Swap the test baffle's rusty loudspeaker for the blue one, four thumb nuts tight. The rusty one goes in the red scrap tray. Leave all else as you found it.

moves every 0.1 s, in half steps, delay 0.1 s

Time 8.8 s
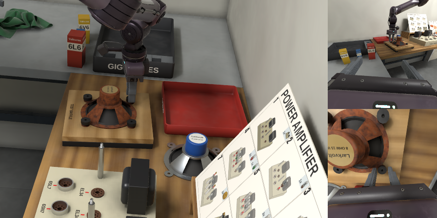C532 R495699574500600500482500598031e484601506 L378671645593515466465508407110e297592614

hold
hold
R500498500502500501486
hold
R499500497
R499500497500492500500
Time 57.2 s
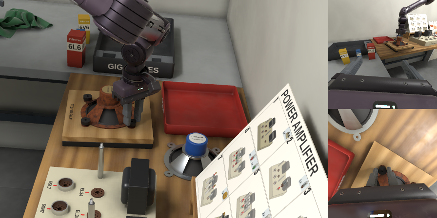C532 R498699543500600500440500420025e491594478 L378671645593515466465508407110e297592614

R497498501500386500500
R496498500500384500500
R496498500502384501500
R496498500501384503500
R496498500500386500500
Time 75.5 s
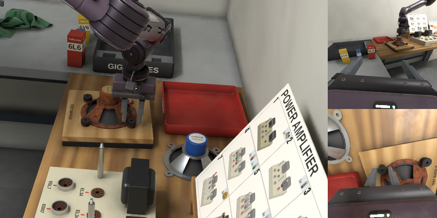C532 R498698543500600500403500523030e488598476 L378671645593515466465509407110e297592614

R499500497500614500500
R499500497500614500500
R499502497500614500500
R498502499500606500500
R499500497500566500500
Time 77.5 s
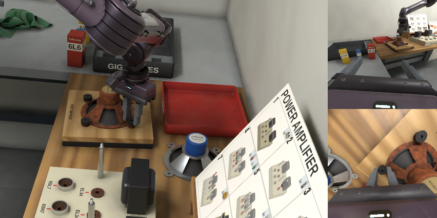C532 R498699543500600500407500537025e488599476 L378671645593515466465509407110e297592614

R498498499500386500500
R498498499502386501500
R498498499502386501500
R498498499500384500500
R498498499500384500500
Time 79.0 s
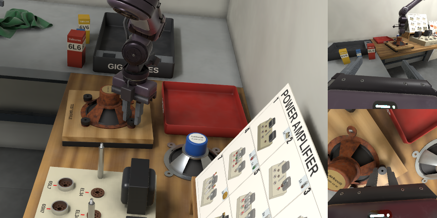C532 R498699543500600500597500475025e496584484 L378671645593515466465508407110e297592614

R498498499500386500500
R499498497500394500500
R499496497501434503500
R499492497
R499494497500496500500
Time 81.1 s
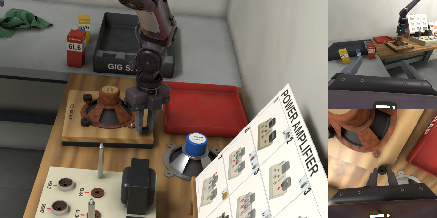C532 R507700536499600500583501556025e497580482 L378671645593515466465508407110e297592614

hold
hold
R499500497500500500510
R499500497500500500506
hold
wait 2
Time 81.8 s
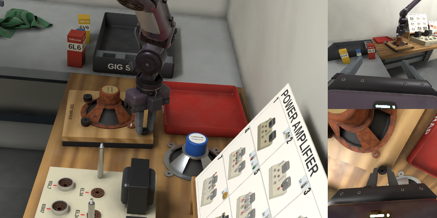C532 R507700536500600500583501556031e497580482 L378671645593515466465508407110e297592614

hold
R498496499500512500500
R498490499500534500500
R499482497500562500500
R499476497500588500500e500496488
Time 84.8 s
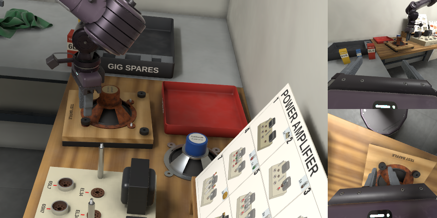C532 R467692541500600500460500592031e487599473 L378671645593515466465508407110e297592614

hold
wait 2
R501506498
R501514498
R500524496
R500528496
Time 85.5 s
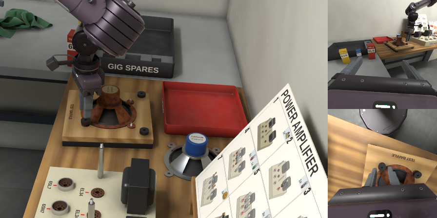C532 R467695541500600499460500592031e487600473 L378671645593515466465508407110e297592614

R501524498
R501518498
hold
R500502496
hold
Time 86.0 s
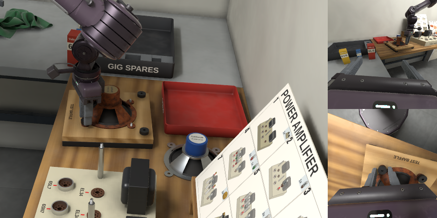C532 R467699541500600500460500592031e486601474 L378671645593515466465508407110e297592614

hold
R499498497501500498486
hold
hold
hold
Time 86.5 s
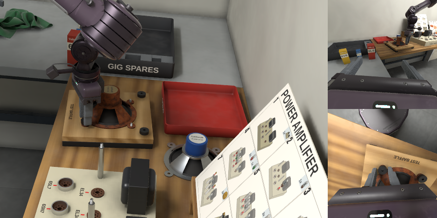C532 R467699541500600500460500592031e486601473 L378671645593515466465508407110e297592614

hold
hold
hold
R499500497500502500492
R499500497500494500500
R499500497500452500500
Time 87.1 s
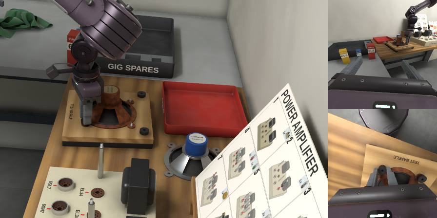C532 R467699541500600500458500591023e486601473 L378671645593515466465508407110e297592614

R499500497500408500500e515484514
R499500497499390502500
R499500497499386502500
R499500497500384500500
R499500497500384500500
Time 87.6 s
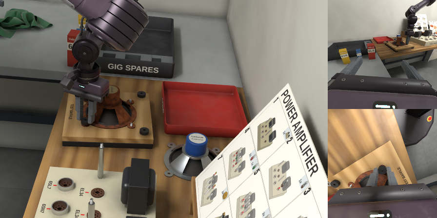C532 R467699541500600500401500515023e489597476 L378671645593515466465508407110e297592614

R499498497500386500500e513480517
R499498497500386500500
R499500497500386500500
R499500497500386500500
R499500497500384500500e510482518
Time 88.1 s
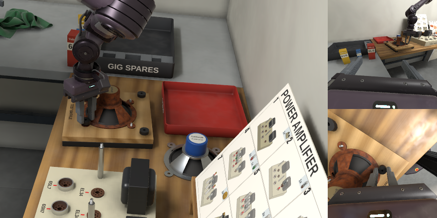C532 R467699541500600500441500419023e492593480 L378671645593515466465508407110e297592614

R499500497500384500500
R499498497500386500500
R499498497500386500500
R498498496500386500500e510480521
R498498496500386500500
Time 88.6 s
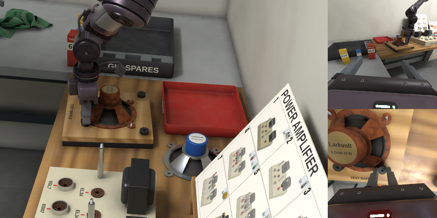C532 R467699541500600500544500410023e494587485 L378671645593515466465508407110e297592614

R498498496500384500500
R498500496500384500500
R498500496500386500500e507476526
R498498496500386500500
R499498497500384500500
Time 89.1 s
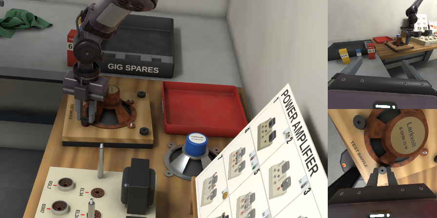C532 R467699541500600501600500498023e496582490 L378671645593515466465508407110e297592614

R499498497500384500500
R500498496498386499500e502490515
R500500496498394499500
R500500496500434500500
R500500496500478500500
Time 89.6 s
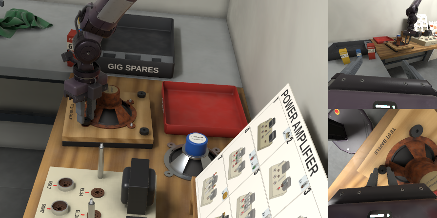C532 R467699541500600500561500579023e497578494 L378671645593515466465508407110e297592614

R500500496500496500500
hold
hold
R500500496500500500510
R500500496500500500507
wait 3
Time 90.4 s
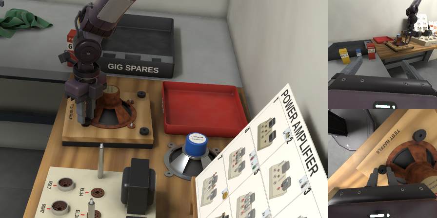C532 R467699541500600500559500581024e497578494 L378671645593515466465508407110e297592614

hold
R500498500500510500500
R500496500500550500500
R499494497500592500500
R499496497500610500500
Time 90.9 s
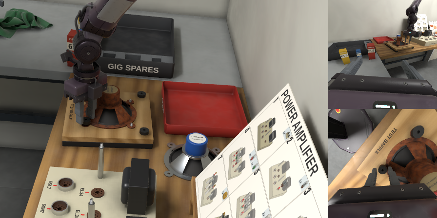C532 R467699541500600500578500563030e497580491 L378671645593515466465508407110e297592614

R499498497500614500500
R501500498500614500500
R501500498500614500500e494520484
R499500497500614500500
R499500497500614500500
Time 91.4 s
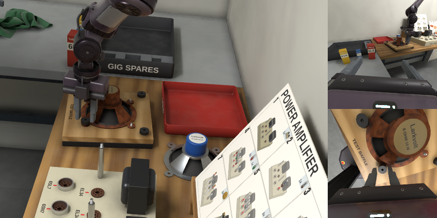C532 R467698541500600500592500461030e495586485 L378671645593515466465508407110e297592614

R499500497500616500500e494516487
R499498497501616498500
R501498498501614498500
R499500497500614500500
R499500497500614500500
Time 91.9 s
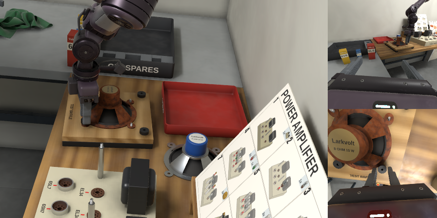C532 R467698541500600500507500400030e493591481 L378671645593515466465508407110e297592614

R499500497500614500500e492514490
R501500498500614500500
R501500498500614500500
R499500497500616500500
R499498497500616500500e491516492
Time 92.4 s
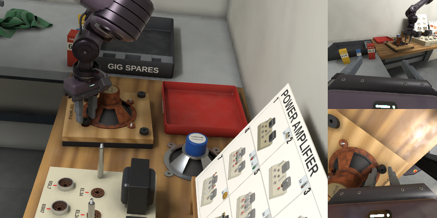C532 R467698541500600500415500447030e490596477 L378671645593515466465508407110e297592614

R499498497502614501500
R499500497502614501500
R499502497500614500500
R501502498500614500500e489516498
R501502498500614500500
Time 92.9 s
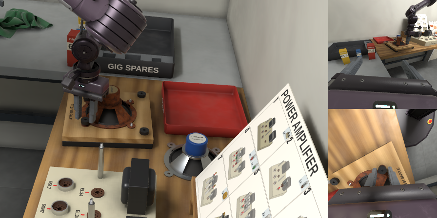C532 R467699540500600500414500551030e487600474 L378671645593515466465509407110e297592614

R501502498500606500500
R498502499500566500500
R499500497500524500500
hold
hold
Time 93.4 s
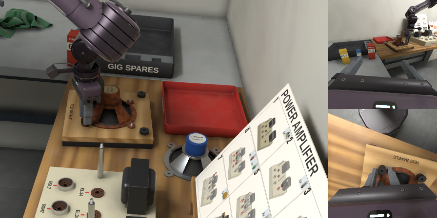C532 R467699541500600500461500592030e485603473 L378671645593515466465508407110e297592614

R499500497
hold
R499500497500500500486
hold
hold
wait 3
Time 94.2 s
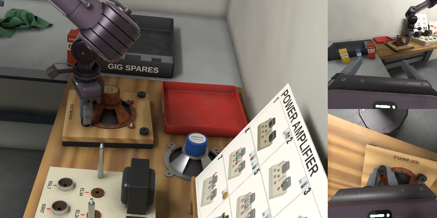C532 R467699541500600500460500592025e485603473 L378671645593515466465508407110e297592614

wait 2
R499500497500474500500
R499500497500426500500
R499500497500396500500e515482514
R499500497500388500500
R499500497500386500500
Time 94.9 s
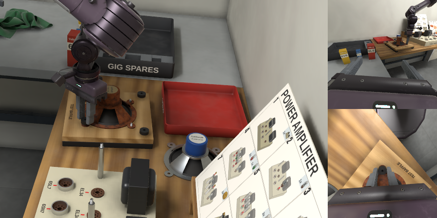C532 R467699541500600500411500546025e487599475 L378671645593515466465508407110e297592614

R499500497500384500500
R498500499500384500500
R498500499500386500500e513482517
R498500499500386500500
R498500499500386500500
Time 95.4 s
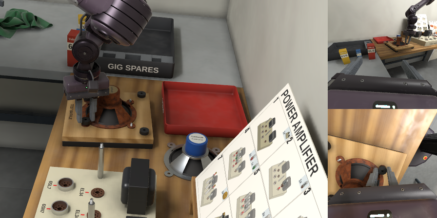C532 R467699541500600500418500442025e491595478 L378671645593515466465509407110e297592614

R498500499500384500500
R497500498500384500500e513480517
R497500498500386500500
R497500498499386502500
R498500496499384502500
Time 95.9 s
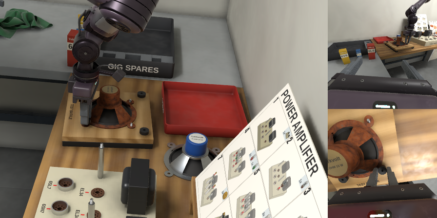C532 R467699541500600500513500401025e493590482 L378671645593515466465508407110e297592614

R498500496500386500500
R498500496500386500500e509480523
R498500496499384502500
R498500496499384502500
R498500496500386500500
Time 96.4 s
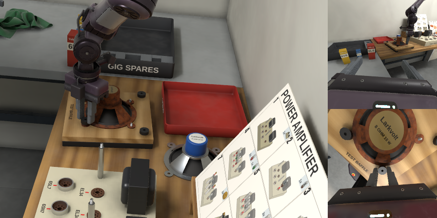C532 R467699541500600500594500467025e495585487 L378671645593515466465508407110e297592614

R498500496500386500500
R498500496500386500500e506476528
R499500494500386500500
R499500494500384500500
R500500496500410500500
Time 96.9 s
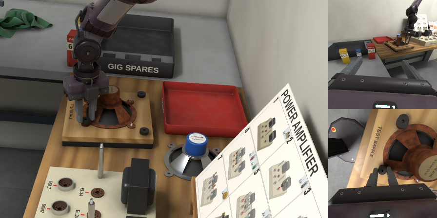C532 R467699541500600500573500568025e497579493 L378671645593515466465508407110e297592614

R500500496500458500500
Re498506499
hold
hold
hold
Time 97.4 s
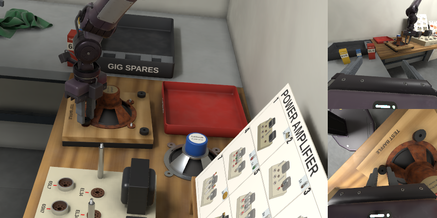C532 R467699541500600500559500581025e497579493 L378671645593515466465508407110e297592614

R500500496500500500510
R500500496500500500506
hold
hold
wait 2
R500498500500526500500
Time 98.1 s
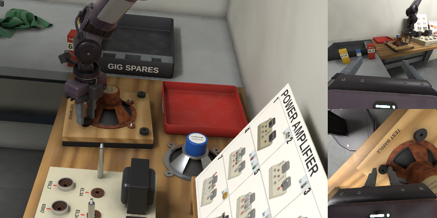C532 R467699540500600500559500580031e497579493 L378671645593515466465509407110e297592614

R500496500500572500500
R499496497500604500500
R500498496500614500500
R499498497500614500500
R501500498500614500500e494518487
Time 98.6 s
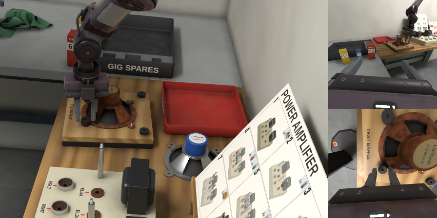C532 R467698541500600500600500503031e496584487 L378671645593515466465509407110e297592614

R501500498500614500500
R500500500500616500500
R499500497500616500500
R499498497500614500500
R500498496500614500500
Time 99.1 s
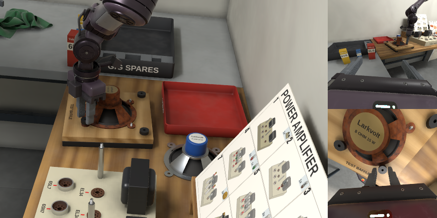C532 R467698541499600500549500413031e494589482 L378671645593515466465508407110e297592614

R499500497500614500500e494514491
R499500497500614500500
R500500500500614500500
R499500497500616500500
R499500497500616500500
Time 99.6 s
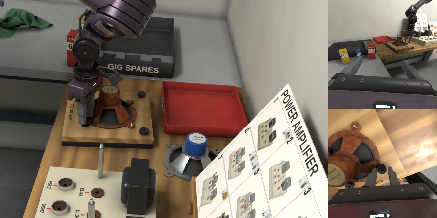C532 R467698541500600500445500417031e491594478 L378671645593515466465508407110e297592614

R499500497500614500500e492514495
R502500497500614500500
R501498498500614500500
R499498497500614500500
R499500497500614500500
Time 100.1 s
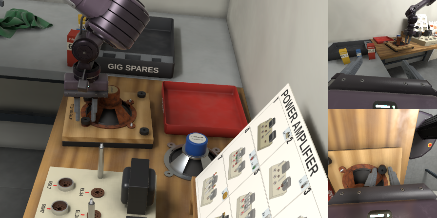C532 R467698541500600500400500510031e488598475 L378671645593515466465508407110e297592614

R499502497500614500500e489516495
R498502499500614500500
R500502500502616501500
R499502497502590501500
R500500496500542500500
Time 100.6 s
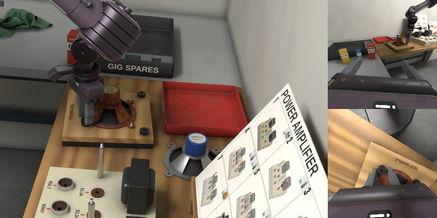C532 R467699541500600500456500590031e485603472 L378671645593515466465508407110e297592614

hold
hold
R501500498500500500486
R503500499
hold
R501498498500492500500
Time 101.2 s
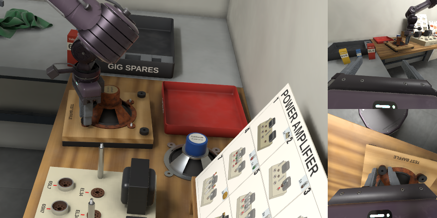C532 R467699541500600500460500592031e484603473 L378671645593515466465508407110e297592614

R499498497500450500500
R499498497500408500500e516482512
R499498497500390500500
R499498497500386500500
R499498497500384500500
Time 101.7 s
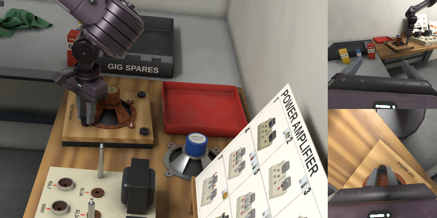C532 R467699541500600500411500546025e487599475 L378671645593515466465508407110e297592614

R499498497500384500500
R499498497500386500500e514480516
R499498497500386500500
R501498498500384500500
R501498498500384500500
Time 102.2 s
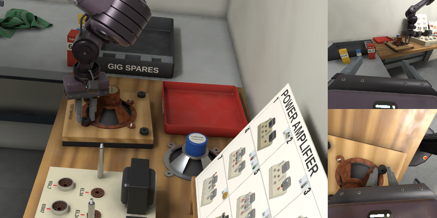C532 R467699541500600500418500442025e490595478 L378671645593515466465508407110e297592614

R502498497500386500500
R502498497500386500500e513480517
R501498498500386500500
R501498498500386500500
R501498498500386500500
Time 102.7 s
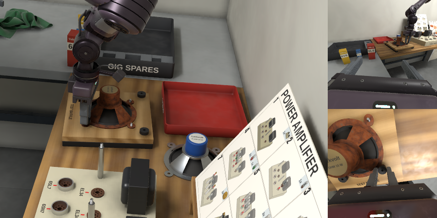C532 R467699541500600500513500401025e493590482 L378671645593515466465508407110e297592614

R501498498500386500500e509480520
R501498498501384498500
R501498498501384498500
R501498498500386500500
R501498498500386500500e508478524
